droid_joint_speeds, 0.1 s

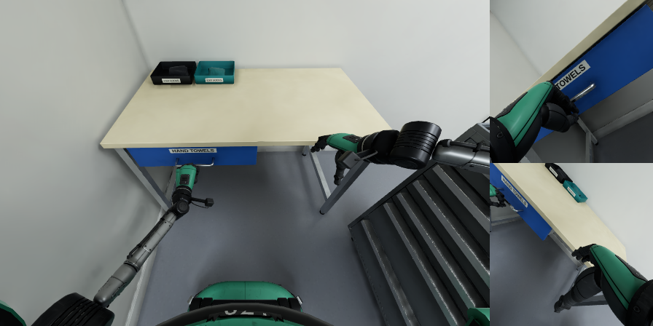R joints 107 81 -116 130 50 -44 48, 451 -232 900, 8 2 -100, 95 30 8, 96, tips 15 -12 123, 21 106 124, 4 106 125, -13 107 122, -28 105 102. L joints 12 16 -23 69 68 21 -46, 592 213 678, 71 2 -70, -70 0 -71, 0, tips 15 -37 123, 21 -47 125, 4 -43 120, -12 -47 120, -27 -53 110. Torso joints 249. Base. Head 0 44. Camera 130 1 1297, 63 0 -77, 0 -100 0

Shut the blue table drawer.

[0.01, 0.03, 0.00, 0.05, -0.02, -0.02, 0.02, 0.00, 0.000, 0.000, 0.000, 0.000, 0.000, 0.000, 0.000, 0.000, 0.000, 0.000, 0.000, 0.000, 0.000, 0.000, 0.000, -0.42, 0.03, 0.19, 0.47, 0.05, -0.05, -0.19, 1.00, 0.000, 0.000, 0.000, 0.000, 0.000, 0.000, 0.000, 0.000, 0.000, 0.000, 0.000, 0.000, 0.000, 0.000, 0.000, 0.000, 0.005, -0.001, 0.00, 0.00, 0.00]
